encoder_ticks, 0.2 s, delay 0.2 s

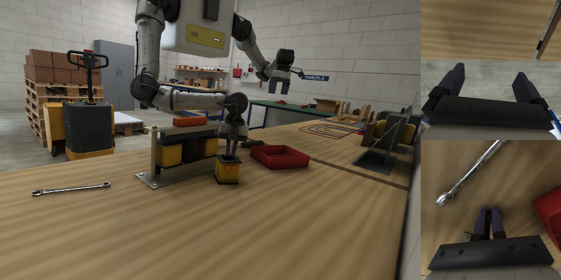R joints 21 14 -45 89 25 -95 85, 443 -92 14, 0 0 -100, 67 74 0, 9. L joints -25 58 13 144 60 -104 39, 249 374 228, 0 0 -100, 0 -100 0, 94. Torso joints 527. Base. Camera 962 -583 252, -77 58 -27, 58 81 10
2290,2208,1538,3057,2329,971,3015,9,1760,2708,2192,3685,2732,866,2497,94,527,0,0,2048

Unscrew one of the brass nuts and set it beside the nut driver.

2291,2208,1538,3059,2329,970,3015,26,1760,2708,2192,3685,2732,866,2496,94,527,0,0,2048
